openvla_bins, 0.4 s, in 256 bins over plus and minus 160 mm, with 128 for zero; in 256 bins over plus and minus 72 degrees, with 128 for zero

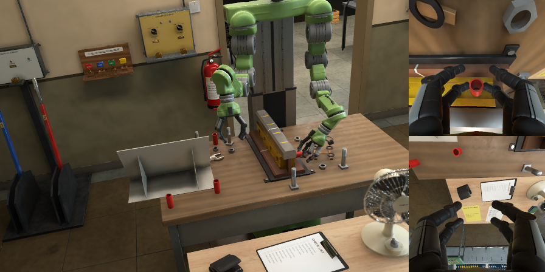R 116 7 1565, 16 97 19, 98 -18 9, 54, tips 18 -35 147, 18 35 147, -18 35 147, -18 -35 147. L 486 95 1864, -52 78 35, 11 47 -87, 43, tips 19 30 146, 18 -30 147, -18 -19 145, -18 18 144. Base. Camera 1099, -12 -87 -48

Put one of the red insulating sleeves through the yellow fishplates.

128 128 128 128 128 128 110 128 128 128 128 128 128 128 128 128 128 128 128 121 128 125 128 131 126 88 128 128 128 128 128 128 128 128 128 128 128 128 128 128 128
